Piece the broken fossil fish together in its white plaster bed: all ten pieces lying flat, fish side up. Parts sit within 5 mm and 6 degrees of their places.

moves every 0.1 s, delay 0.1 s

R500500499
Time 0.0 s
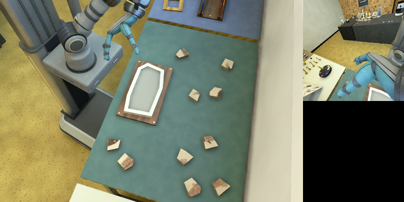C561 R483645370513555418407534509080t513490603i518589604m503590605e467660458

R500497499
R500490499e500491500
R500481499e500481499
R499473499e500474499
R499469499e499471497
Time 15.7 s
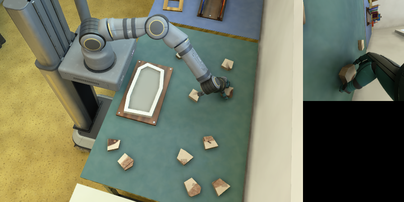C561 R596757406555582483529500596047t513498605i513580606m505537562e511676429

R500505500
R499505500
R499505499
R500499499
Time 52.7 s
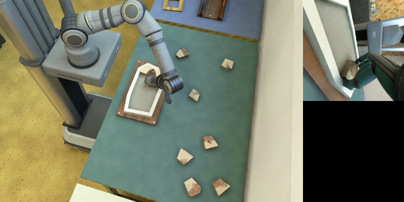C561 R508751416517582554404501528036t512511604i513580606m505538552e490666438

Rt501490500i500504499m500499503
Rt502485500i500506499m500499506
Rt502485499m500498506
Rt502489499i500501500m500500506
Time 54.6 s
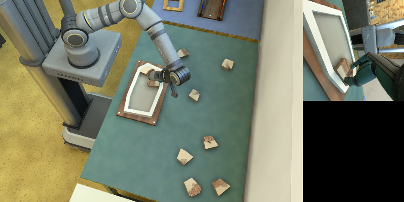C561 R514742414508589545401501516027t513512605i513568606m505536561e489665443

R541498491471474500500
R541499491470472498500
R541499491470472495500
R541500491471472493500
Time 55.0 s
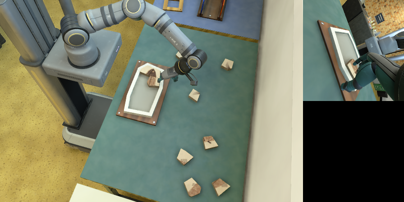C561 R526742410498599515401501485041t513502605i513577605m505536562e490671450

R541500491471472490500
R540500491472472488500
R539504490473471485500
R538509489474472484500
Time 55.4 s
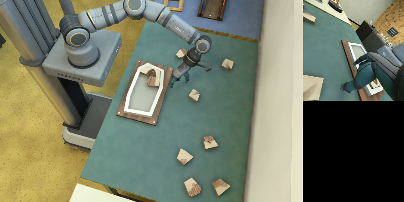C561 R540742406509598483411501455042t513502605i513577605m505536562e488676459

R534514490477474484500e487523533
R530517491481477484500
R523516492486482487500
R516513493491487490500
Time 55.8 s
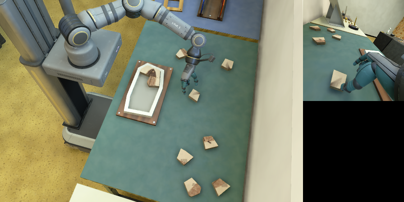C561 R552746403533588466428500431042t513502605i513577605m505536562e485684468

R508510495495493494500
R504508497
hold
R500503499
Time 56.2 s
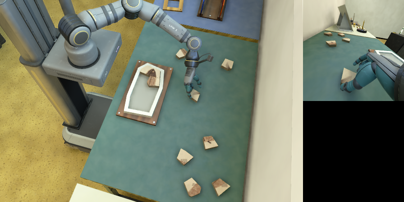C561 R555750401541583463434500425042t513502605i513577605m505536562e484687470

hold
hold
hold
R500508499t500504500i500494500
R500515498t500505500
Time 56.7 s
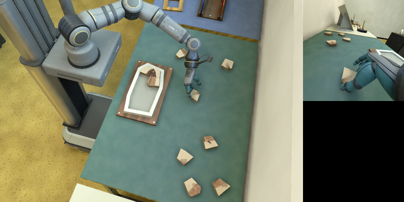C561 R555750401542583463434500425042t513502605i513577605m505536562e484687470

R500517498i500494500
R500513498t500504500i500494500
Rt500503500i500494500
Rt500503500i500495500
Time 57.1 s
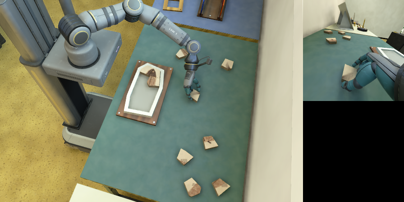C561 R556755401541583463434500425032t513507604i513568605m505536562e485690469

Rt500504500i500495500
Rt500504500i500495500
Rt500502500i500498500
Rt501510499i501491499m500500498
Rt501517498i502484497m500500497
Rt501519497i502482496
Rt501521496i502480495m500500497
hold
